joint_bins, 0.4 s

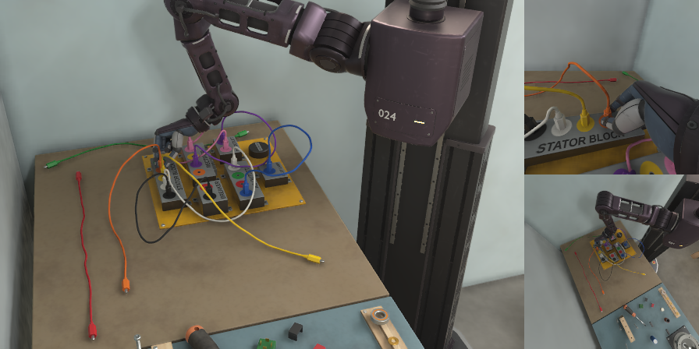R joints 145 68 113 121 -41 -74 -133, 203 -520 38, 60 4 -80, 22 -97 12, 0, tips 14 30 104, 14 47 106, 5 38 52, -8 36 47, -18 35 42. Torso joints 642. Base. Camera 1192 296 829, -73 -41 -55, -48 88 -1

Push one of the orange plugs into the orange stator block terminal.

139 132 151 151 205 117 109 0 128 128 128 128 128 128 128 128 128 128 128 128 128 128 128 128 128 128 128
